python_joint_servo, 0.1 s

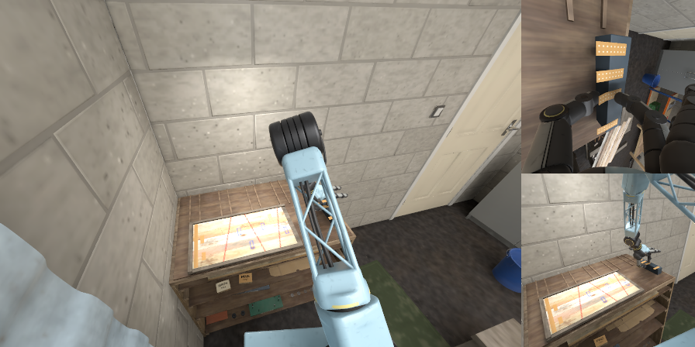R joints -15 50 -25 102 -36 27 109, 761 -197 73, 13 -56 -82, 18 -80 58, 23, tips 0 -26 176, 30 124 157, 0 21 178, -30 125 157. Torso joints 570. Base. Camera 26 199 885, 79 -4 -61, -5 -100 0
arm.servo_j([-0.265, 0.869, -0.439, 1.787, -0.634, 0.466, 1.908])
arm.gripper.move(0.023)
arm.move_thumb(0.000, -0.026, 0.176)
arm.move_index(0.030, 0.124, 0.157)
arm.move_middle(0.000, 0.021, 0.178)
arm.move_ring(-0.030, 0.125, 0.157)
torso.move(0.570)
base.move(0.000, 0.000, 0.000)

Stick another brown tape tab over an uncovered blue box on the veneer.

arm.servo_j([-0.267, 0.865, -0.439, 1.789, -0.633, 0.468, 1.908])
arm.gripper.move(0.015)
arm.move_thumb(0.000, -0.022, 0.176)
arm.move_middle(0.000, 0.016, 0.178)
arm.move_ring(-0.030, 0.124, 0.158)
